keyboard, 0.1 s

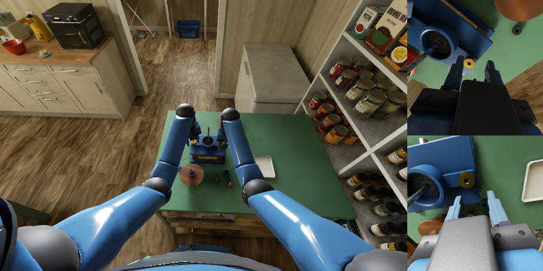R 110 734 500, 0 100 2, 100 0 -4, 46. L -57 711 515, 7 99 8, -92 10 -37, 42. Base. Camera 864, 0 79 61, 100 0 0

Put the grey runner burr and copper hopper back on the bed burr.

R> d3 f10 s22 q4 z3 L> a3 r6 s16 i1 q10 l4
